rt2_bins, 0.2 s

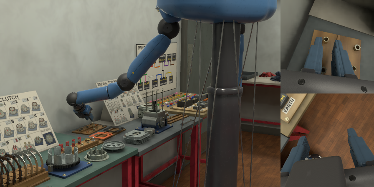R 363 -389 996, 44 -27 -86, -26 -95 17, 70. L 503 516 845, 51 -57 -64, -75 -66 0, 20. Base. Camera -1536 1158 1349, 89 -43 -17, -43 -90 0

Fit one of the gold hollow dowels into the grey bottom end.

0 128 128 128 128 128 128 65 133 123 124 128 128 128 201 128 128 128
